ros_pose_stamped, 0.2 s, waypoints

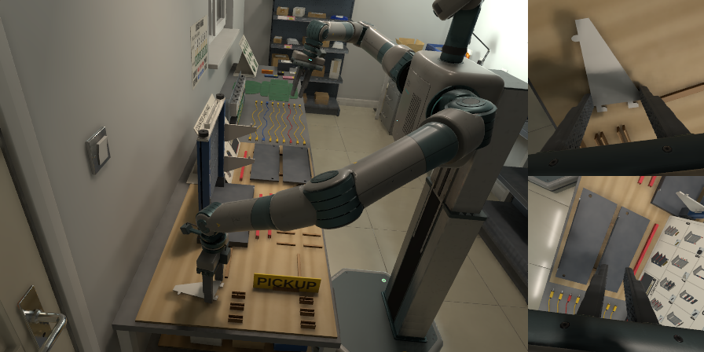R 460 -397 382, 20 5 -98, 94 26 21, 25. L 679 366 26, 0 0 -100, -19 -98 0, 73. Base. Camera 550 1064 861, 1 -85 -53, -100 -6 7
right_pose: {position: {x: 0.4597, y: -0.3967, z: 0.3820}, orientation: {x: 0.604, y: 0.790, z: 0.081, w: 0.064}}
right_gripper: {position: 0.0251}
left_pose: {position: {x: 0.6793, y: 0.3657, z: 0.0264}, orientation: {x: -0.996, y: 0.093, z: 0.002, w: 0.001}}
left_gripper: {position: 0.0731}
base: {forward: 0.0000, left: 0.0000, turn_left: 0.000}

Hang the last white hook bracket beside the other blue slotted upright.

right_pose: {position: {x: 0.4592, y: -0.3972, z: 0.3821}, orientation: {x: 0.604, y: 0.790, z: 0.082, w: 0.064}}
left_pose: {position: {x: 0.6790, y: 0.3654, z: 0.0507}, orientation: {x: -0.996, y: 0.093, z: 0.001, w: 0.001}}
left_gripper: {position: 0.0632}
